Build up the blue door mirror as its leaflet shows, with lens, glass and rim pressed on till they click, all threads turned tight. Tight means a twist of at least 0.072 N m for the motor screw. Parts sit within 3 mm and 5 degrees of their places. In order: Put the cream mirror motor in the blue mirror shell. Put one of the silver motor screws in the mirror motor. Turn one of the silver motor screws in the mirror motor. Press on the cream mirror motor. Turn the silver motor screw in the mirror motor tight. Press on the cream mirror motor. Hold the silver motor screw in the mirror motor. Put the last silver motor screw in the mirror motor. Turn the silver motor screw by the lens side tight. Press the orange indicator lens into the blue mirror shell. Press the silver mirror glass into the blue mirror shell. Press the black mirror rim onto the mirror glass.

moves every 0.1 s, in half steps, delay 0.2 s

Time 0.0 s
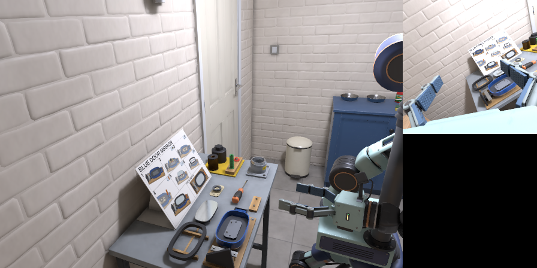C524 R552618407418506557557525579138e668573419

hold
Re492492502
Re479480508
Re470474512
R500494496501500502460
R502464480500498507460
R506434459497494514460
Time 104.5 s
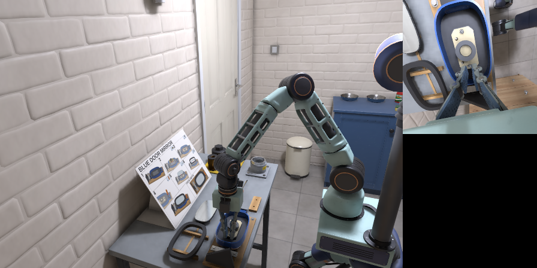C524 R513684445500600501596500471012e576563478

R505500501500418500500
R507500503498416501500e497516537
R505502501498436501487
R501502502500470500500
R500500500
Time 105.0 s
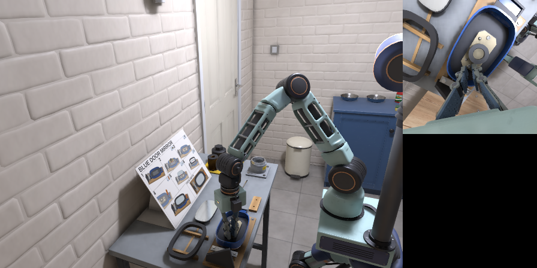C524 R515684445500600500591500541013e575566486

R500500500
hold
hold
hold
hold
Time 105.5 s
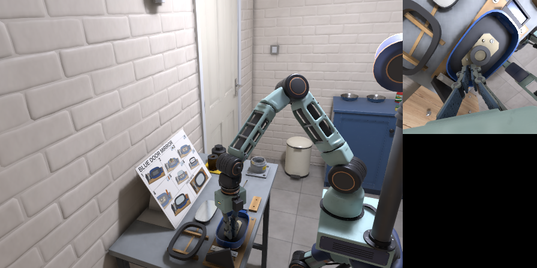C524 R515685445500600500585500552007e575567488

R500500500500510500500
R497500499500528500500
R497500499500538500500
R497500499500542500500
R497500499500542500500
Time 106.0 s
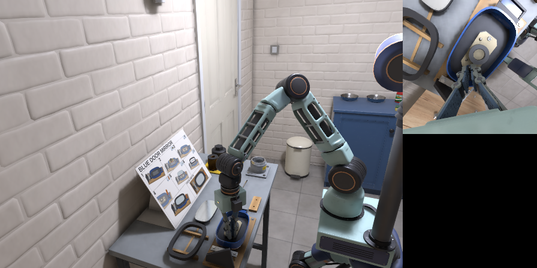C524 R515685445500600500592500540007e575566487

R497500499500542500500
R497500499500542500500
R496500500500544500500
R496500500500542500500
R496500500500542500500
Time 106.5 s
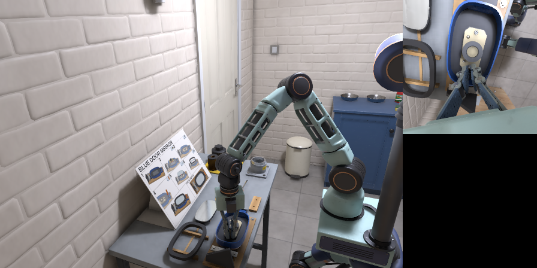C524 R514685445500600500600500501007e576564482

R496500500500534500500
hold
hold
R500500500501500502500
hold
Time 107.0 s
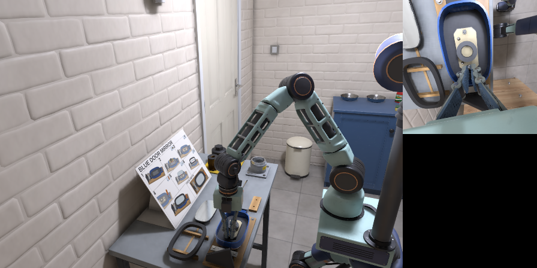C524 R514685445500600500596500474007e576563479

hold
R498500501500500500510
R498500501500500500506
hold
hold
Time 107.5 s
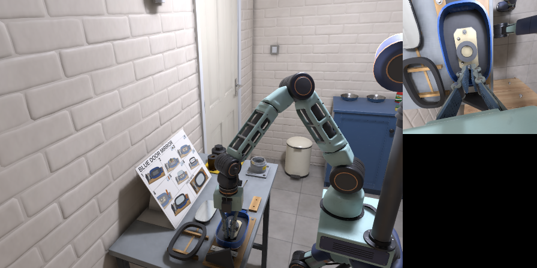C524 R514684445500600500596500473011e576563479

R502500499500480500500
R506500499500444500500
R507500500500418500500e496512533
R505500501500410500500
R505502501500432500487
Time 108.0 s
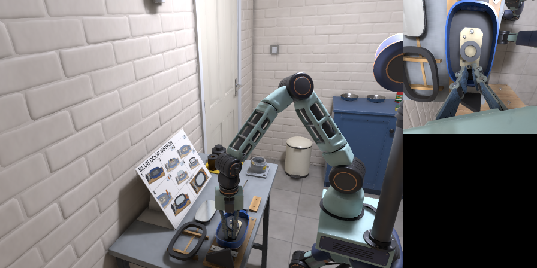C524 R514684445500600500600500501013e576563481

R503502501500468500500
R500500500
hold
hold
hold
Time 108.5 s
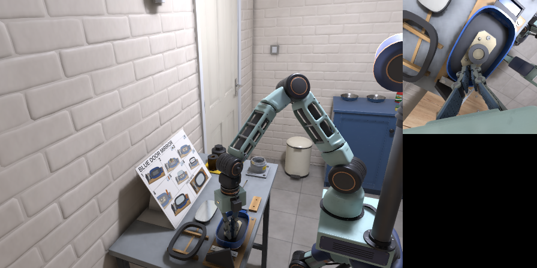C524 R515685445500600500591500540008e575566486

R500500500500510500500
R497500499500530500500
R497500499500546500500
R496500500500550500500
R496500500500548500500
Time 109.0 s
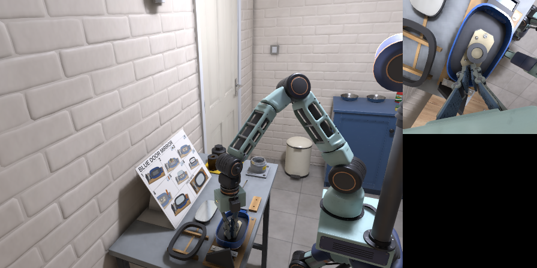C524 R515685445500600500596500527007e575565485

R496500500500548500500
R497500499500536500500
R497500499500518500500
hold
hold
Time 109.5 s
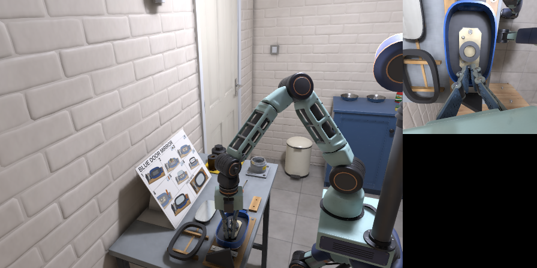C524 R514684445500600500599500487007e576564481

R500500500501498502510
R500500500501498502506
R500500500500500500500
hold
R500500500500494500500
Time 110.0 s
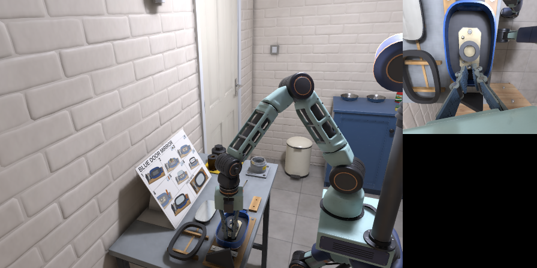C524 R514684445500600501599500487013e576563480

R502500499500466500500
R504500500500436500500
R507502500500424500500
R507502503500426500487e495514534
R504502502500454500500
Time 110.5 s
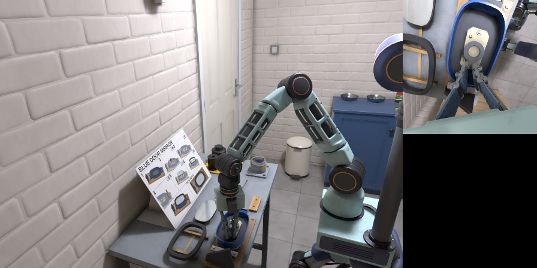C524 R514684445500600500598500519013e576564482

R501502502500484500500
hold
hold
hold
R500502500500504500500
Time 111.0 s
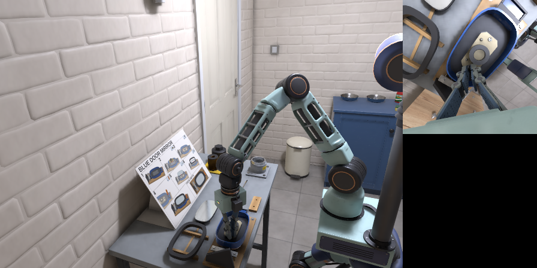C524 R515685445500600500589500546007e575566487

R499502498500520500500
R497502499500536500500
R497502499500542500500
R497502499500544500500
R497502499500546500500
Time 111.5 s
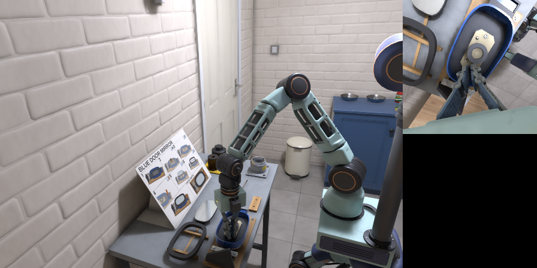C524 R515685445500600501594500533007e575565485

R496502500500546500500
R496502500500546500500
R496502500500542500500
R498502501500526500500
R498502501
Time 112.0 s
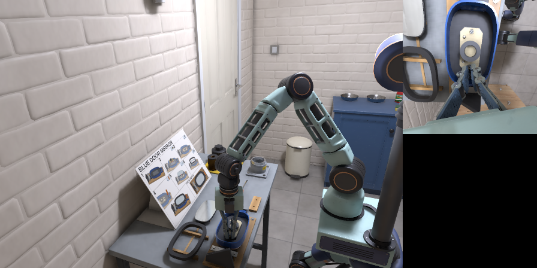C524 R514685445500600501599500489007e576564481

hold
R498502501500502500500
hold
R498502501500500500510
R498502501500500500506
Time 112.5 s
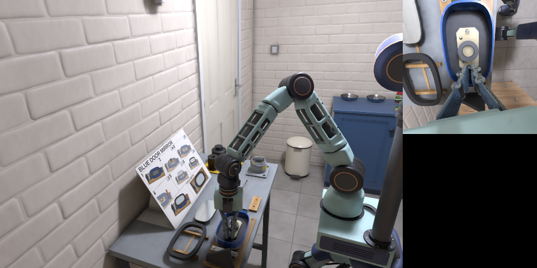C524 R514685445500600501598500481007e576563480

R500502500
hold
hold
hold
R503500501498454501500
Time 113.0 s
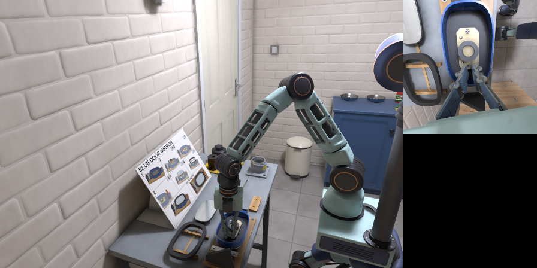C524 R514684445500600501598500481013e576563480

R505500501498414501493
R504500502500436500487
R502500499500478500500
hold
hold
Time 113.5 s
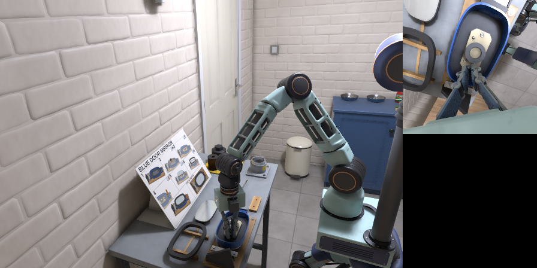C524 R515684445500600500597500523008e576565484

hold
hold
hold
R499500498500512500500
R499500498500524500500
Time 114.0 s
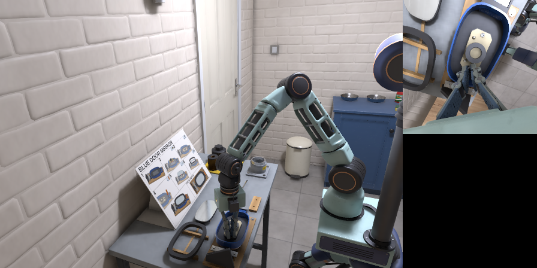C524 R515684445500600500597500523007e576565484

R500500500500498500500
hold
hold
hold
hold
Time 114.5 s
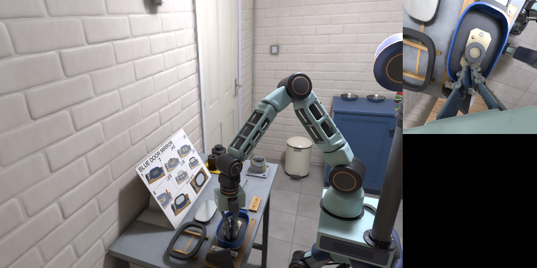C524 R515684445500600500598500521007e576564483

R497500499500522500500
R497500499500542500500
R496500500500550500500
R496500500500548500500
R497500499500530500500
hold
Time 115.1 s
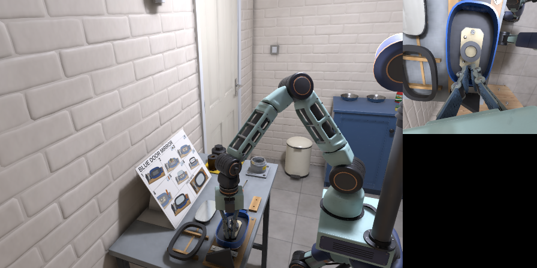C524 R514684445500600500600500496007e576563481

hold
R498500501500500500510
R498500501500500500506
hold
hold
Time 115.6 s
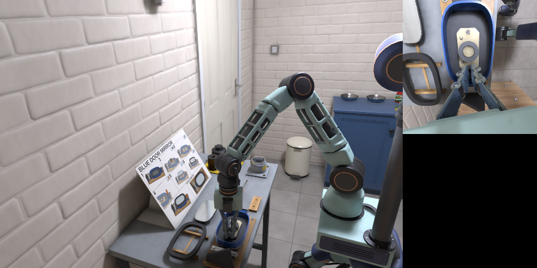C524 R514684445500600500598500482011e576563480

hold
hold
R502476499e509498515
R500450500500496500524e522492517
R497438511504482500500e526488505
R494438518512464500500e521488496
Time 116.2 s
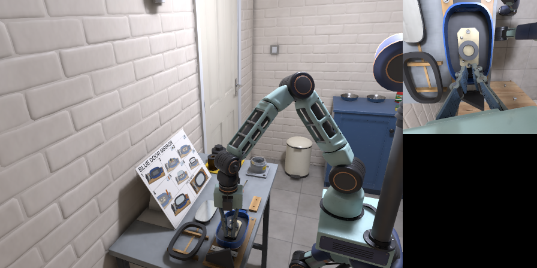C524 R514682445500600500598500482013e577563481

R490452522516450500500
R490472525519442500500
R488484523518440503500
R490488522519440507500
R491490524518440510500
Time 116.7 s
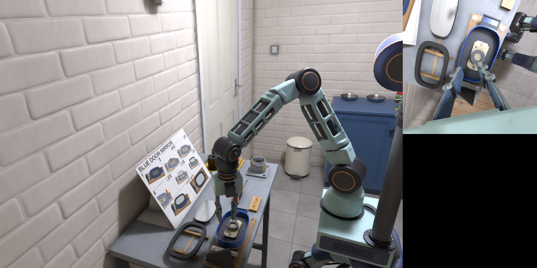C524 R512668451497599512597500524037e582560481

R491490524518440510500
R490490522516440511500
R488492523513440513500
R490492525511442514500e556482499
R490490525509442515500
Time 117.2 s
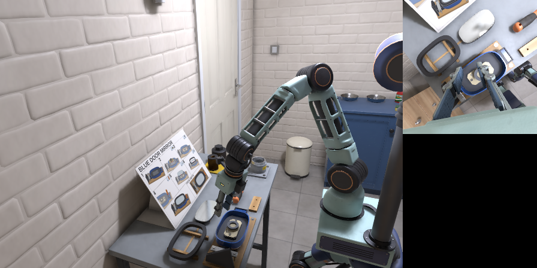C524 R509665457477595521568500573037e590556479

R487488524507448515500
R488488526506456513500
R486490527503468510500
R488490526501478506500
R493494516500490504500
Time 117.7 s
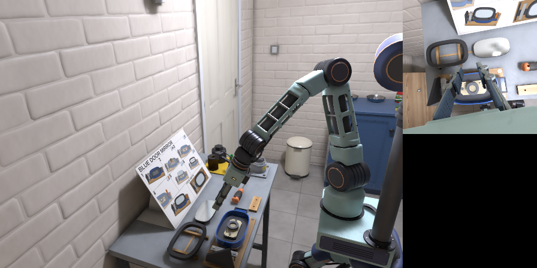C524 R506662464457589512526499597037e605552479

R499498505499498503500
hold
hold
hold
B500498500
B501494500
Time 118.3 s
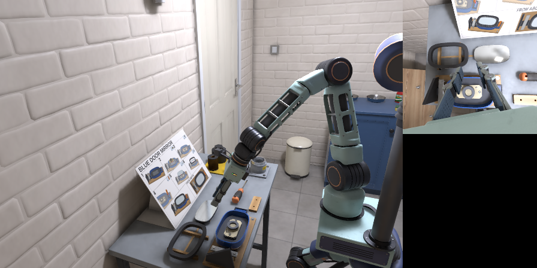C524 R504661467454588509519500598037e608553483

B502489500
B503484500
B504481500
B504477500
B505474499
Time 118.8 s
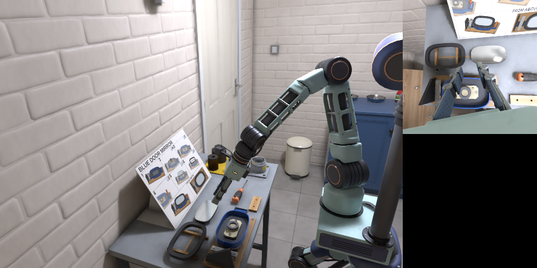C524 R505661470454588509519500598037e609553487

B505471499
B506468500
B506466500
B507464500
B507464500
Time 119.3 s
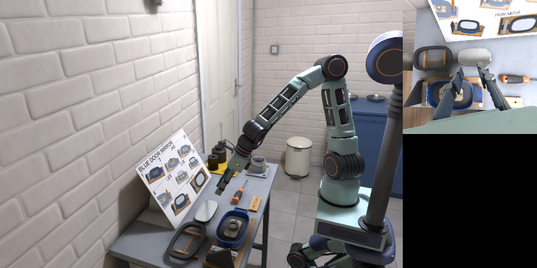C524 R510661486454588509519500598037e613553502

B507463499
B506463499
B506464500
B507465500
B507466500
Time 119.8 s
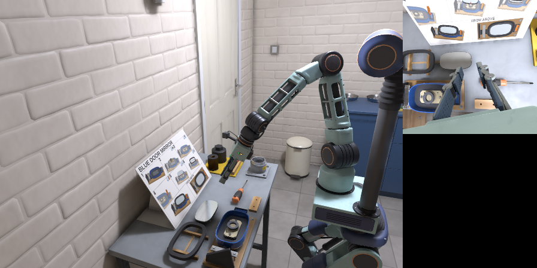C524 R515661506454588509519500598037e618553522

B506468500
B505471499
B504474499
B504477500
B504481500
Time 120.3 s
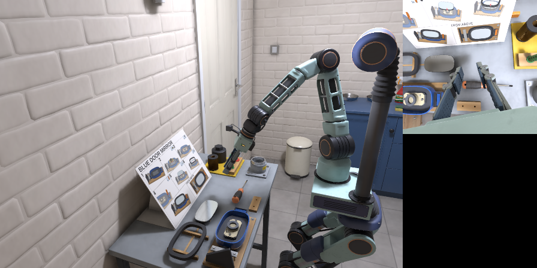C524 R520661524454588509519500598037e623553540

B503485500
B502489500
B501493500
hold
hold
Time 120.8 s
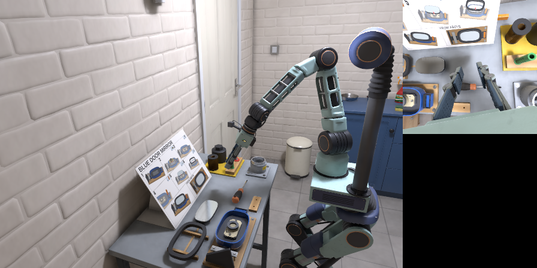C524 R523661534454588509519500598037e626553550

R500498500
R500484500500498500500
R499470503500496500500
R494468525500488500500
R488472550499476503500
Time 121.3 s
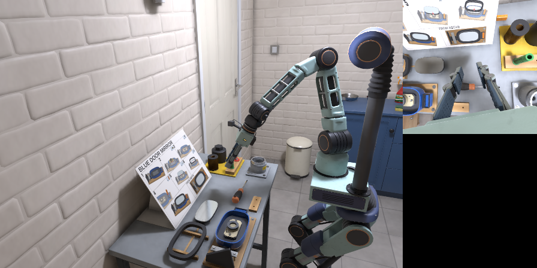C524 R523661534454588509519500598037e627553551

R484484573499460503500
R481494584500448504500
R479502584500442504500
R479504576500440504500
R475506570499438506500
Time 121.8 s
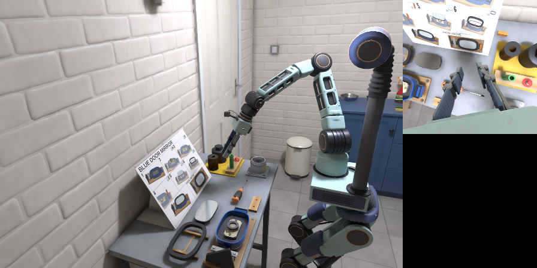C524 R520654549452587495490500599037e633566579

R468508567499438506500
R461506562500438504500
R451506561499438503500
R440504556499444503500
R434504553499448503500
